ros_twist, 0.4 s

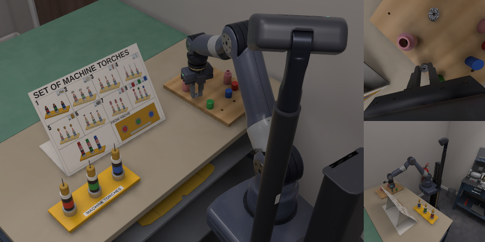R 595 -92 49, 1 0 -100, -19 -98 0, 21. Base. Camera -514 693 1147, 62 -40 -67, -54 -84 0

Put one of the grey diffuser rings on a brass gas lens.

twist: {linear: {x: -0.077, y: 0.204, z: 0.096}, angular: {x: 0.02, y: 0.00, z: 0.32}}
gripper: {position: 0.000}
cmd_vel: {linear: {x: 0.000, y: 0.000}, angular: {z: 0.000}}
